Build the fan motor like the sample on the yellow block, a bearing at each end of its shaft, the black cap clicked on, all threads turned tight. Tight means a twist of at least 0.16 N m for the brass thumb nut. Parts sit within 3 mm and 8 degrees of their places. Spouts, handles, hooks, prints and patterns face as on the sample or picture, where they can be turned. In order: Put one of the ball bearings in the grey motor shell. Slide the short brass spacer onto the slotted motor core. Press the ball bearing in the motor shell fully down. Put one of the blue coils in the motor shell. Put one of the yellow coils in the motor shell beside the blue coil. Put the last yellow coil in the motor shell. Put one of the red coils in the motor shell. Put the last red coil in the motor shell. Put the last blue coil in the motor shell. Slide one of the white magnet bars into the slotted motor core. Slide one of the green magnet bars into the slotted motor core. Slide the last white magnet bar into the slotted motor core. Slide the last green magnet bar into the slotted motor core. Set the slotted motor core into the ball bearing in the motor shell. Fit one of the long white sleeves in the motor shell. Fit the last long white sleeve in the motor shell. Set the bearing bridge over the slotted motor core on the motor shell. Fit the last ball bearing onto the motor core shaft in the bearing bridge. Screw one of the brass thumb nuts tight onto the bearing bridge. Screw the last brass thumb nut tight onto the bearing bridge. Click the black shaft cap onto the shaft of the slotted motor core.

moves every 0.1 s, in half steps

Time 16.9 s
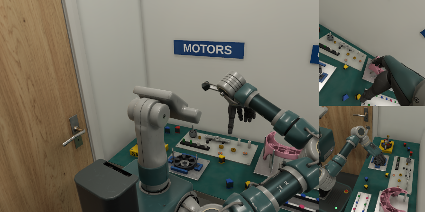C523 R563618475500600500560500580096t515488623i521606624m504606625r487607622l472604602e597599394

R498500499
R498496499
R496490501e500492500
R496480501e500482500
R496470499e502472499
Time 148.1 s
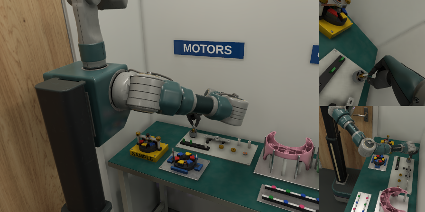C523 R531663562508597521416495554000t515537625i516555626m507543574r490540566l479539560e554596462

R498504499t500505500
R498510499t501503499i501496499
R498512499t501509497i502491497m500500498r500500499l500501499
R498512499t501505498i501494498m500500497r500500497l500500498
R497516497t501510497i501490497m500500497l501500497
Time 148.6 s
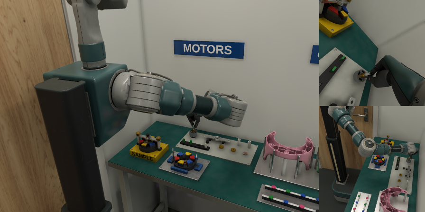C523 R531665562508597521416495554000t515540625i517551626m507543573r490540565l479539559e553597463

R497518497t502515495i502485494m500500497r500500497l501500497
Rt502517494i503483493m500500497r500500497
Rt501505499i500498499m500500497l500500498
Rt503519493i503483492m500500497r500500497l500500498
Rt501503500i500501501m500500497l500501498
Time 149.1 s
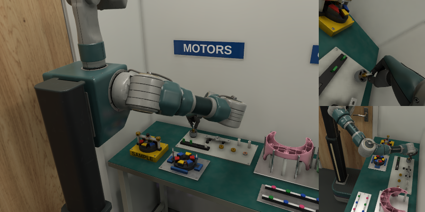C523 R531666562508597522416495554000t514541625i517550625m507543568r490540561l479539555e553598463

Rt503518493i503484493m500500497r500501497l501501498
R498506499m500500497
R498504499t503515495i502486495l500500499
R499490496t503509497i501495498m500500501r500500501l500500501e504490501
R498470494t503497499i499508501m500500506r500498503l500500503e512478497
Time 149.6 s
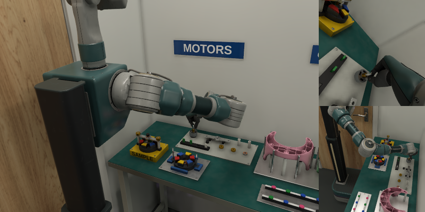C523 R531666562508597521416495554000t513541625i517550625m507543565r490541558l479540553e553597463

R497450495t502488500i498516501r500500506l500499503
R493442487499498498500t501487500m500500506r500500505l500499506
R485454460499496498500i499510500m500500505
R480472433500494500500t500495500m500500502r500500502l500500503
R478498417500492500500m500500502r500500502
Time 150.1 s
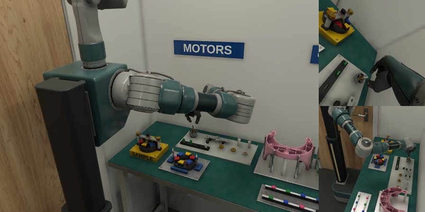C523 R529655554509597521415496552010t514528624i515565626m507543574r490540565l478539559e559591455

R479516419502492499500
R481532435500492500500l501500500e511502456
R483540451499494498500
R487540466
R491534473500498500500
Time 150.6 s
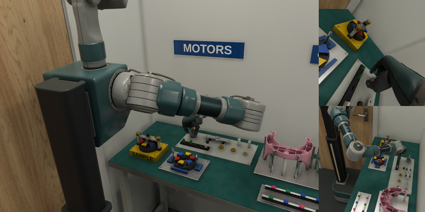C523 R525662538508597523412496547012t515528624i515565626m507543574r490540566l479539560e562591443

R495518487
R497506495
hold
hold
R494508502500504500500
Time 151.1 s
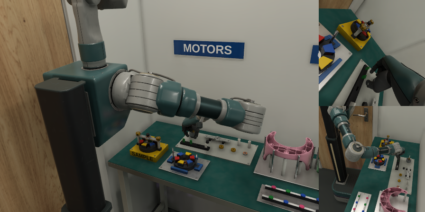C523 R525665537508597523412496547012t515527624i515565626m507543574r490540566l479539560e562593442

R492516502500506500500
R494522500
R496522499
R498518499
R498512499
